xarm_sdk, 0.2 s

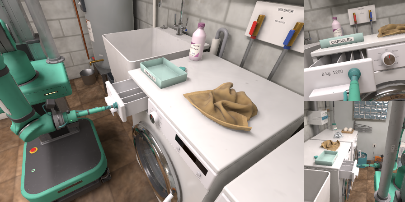R 355 346 792, -1 99 -10, 100 1 0, 40. Camera 874 220 1237, -67 39 -63, 49 87 1
arm.set_servo_cartesian([354.8, 346.0, 792.4, -178.3, -84.2, 88.7])
arm.set_gripper_position(850)

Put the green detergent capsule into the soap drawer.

arm.set_servo_cartesian([354.8, 330.3, 809.4, -185.3, -83.0, 95.1])
